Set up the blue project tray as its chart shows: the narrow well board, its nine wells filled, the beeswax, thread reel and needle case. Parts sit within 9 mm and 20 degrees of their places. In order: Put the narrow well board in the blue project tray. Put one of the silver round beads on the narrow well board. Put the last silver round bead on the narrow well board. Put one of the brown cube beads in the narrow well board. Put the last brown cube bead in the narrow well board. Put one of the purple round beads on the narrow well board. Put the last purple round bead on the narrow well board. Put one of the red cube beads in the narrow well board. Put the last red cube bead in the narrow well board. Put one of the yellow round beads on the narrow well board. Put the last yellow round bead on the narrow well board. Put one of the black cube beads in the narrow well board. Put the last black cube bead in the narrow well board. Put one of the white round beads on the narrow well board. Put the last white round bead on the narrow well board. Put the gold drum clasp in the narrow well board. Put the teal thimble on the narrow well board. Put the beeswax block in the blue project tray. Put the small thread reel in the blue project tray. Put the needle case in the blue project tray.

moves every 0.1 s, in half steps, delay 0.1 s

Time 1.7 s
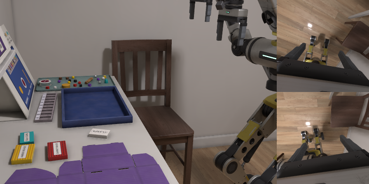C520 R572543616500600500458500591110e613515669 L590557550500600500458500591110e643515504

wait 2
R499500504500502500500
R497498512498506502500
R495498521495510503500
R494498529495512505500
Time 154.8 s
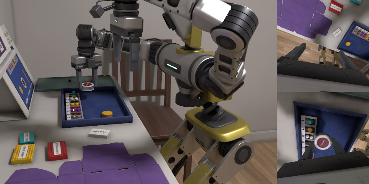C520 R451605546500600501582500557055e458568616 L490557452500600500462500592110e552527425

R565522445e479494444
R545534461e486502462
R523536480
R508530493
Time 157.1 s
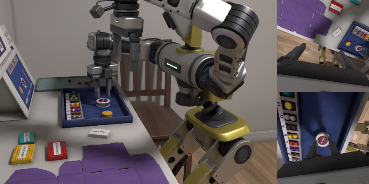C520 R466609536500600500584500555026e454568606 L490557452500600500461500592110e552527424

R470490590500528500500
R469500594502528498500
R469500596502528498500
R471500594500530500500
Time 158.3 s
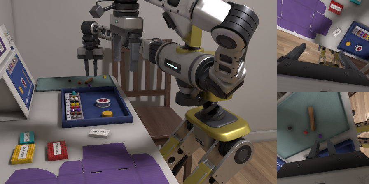C520 R447606595501600499600499494026e490573648 L490557452500600500462500592110e552527424

R478512571502522500500
R487518542500516500500
R494522517500508502500
R499516504
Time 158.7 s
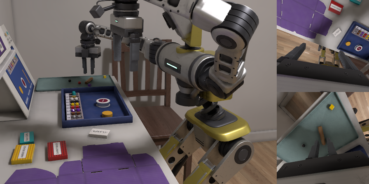C520 R442608609501600500597499478026e497573651 L490557452500600500462500592110e552527424

R500508500
hold
hold
R500500500
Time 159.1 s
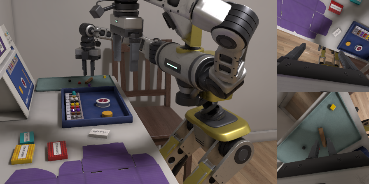C520 R442611610500600500597500477026e498573652 L490557452500600500462500592110e552527424

hold
R500504500
R500520500
R500536500e503506503
R500536500e503506503
R500524500500502500500e502504502
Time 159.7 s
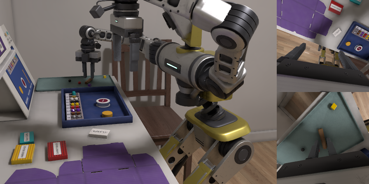C520 R442615610500600500597500477026e499574652 L490557452500600500461500592110e552527425

R500510500e500500502
R500504500e500500502
Re500500500
R500500500500500500474
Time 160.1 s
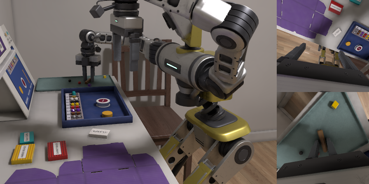C520 R442618610500600500597500476026e499574652 L490557452500600500462500592110e552527425

hold
R500500500
hold
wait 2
R500480500
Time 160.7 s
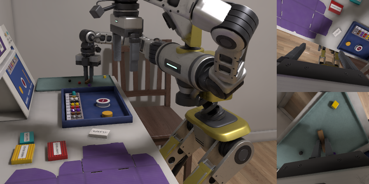C520 R442618610500600500597500476014e499574652 L490557452500600500461500592110e552527425

R500458498500502500500
R505448485500512500500
R511452470500526500500
R517466452500534500500
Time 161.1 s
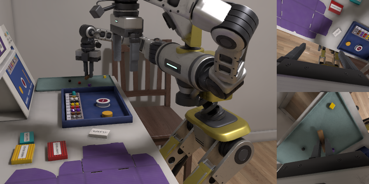C520 R442611609500600500596500473014e498574652 L490557452500600500461500592110e552527425

R521482441500536498500
R524492438500538498500
R524498436500538500500
R524500436500538500500
